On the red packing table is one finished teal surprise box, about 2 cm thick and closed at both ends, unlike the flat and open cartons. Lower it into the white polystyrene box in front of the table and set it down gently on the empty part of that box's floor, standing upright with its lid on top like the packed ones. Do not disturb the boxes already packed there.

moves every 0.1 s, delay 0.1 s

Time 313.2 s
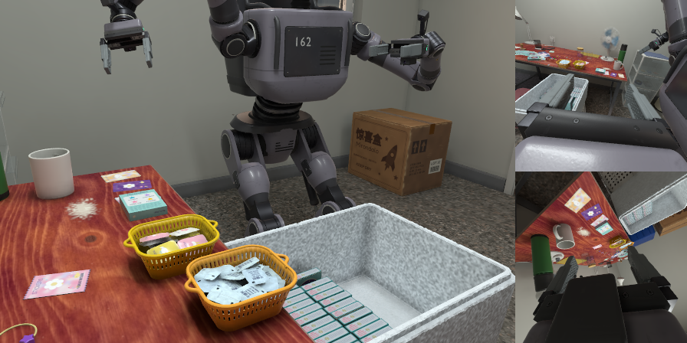C520 R417522515520574435598485514094e466445533 L586511540419506442442504581094e654539633

hold
R501503495
R503507487
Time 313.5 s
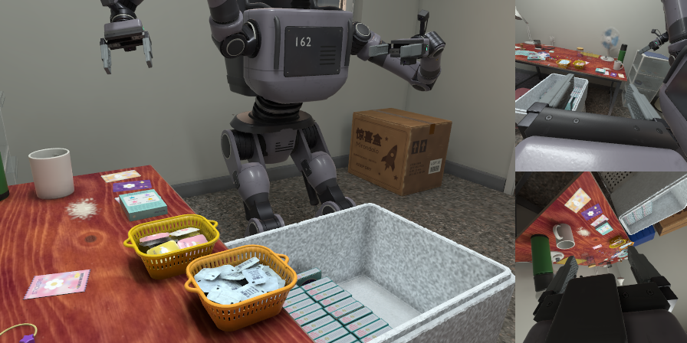C520 R417522514520574435598485514094e466445533 L586511540419506442442504581094e654539633

R506514476499498500500
R508520465497495501500
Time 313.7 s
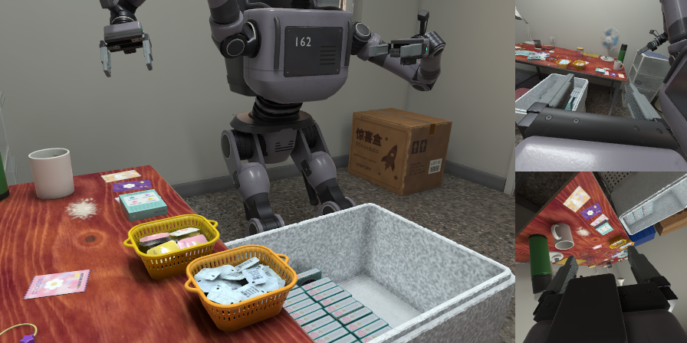C520 R418525510521573435598485515094e467446531 L586511540419506442442504581094e654539633

R510527457495493502500
R511531452494492502500
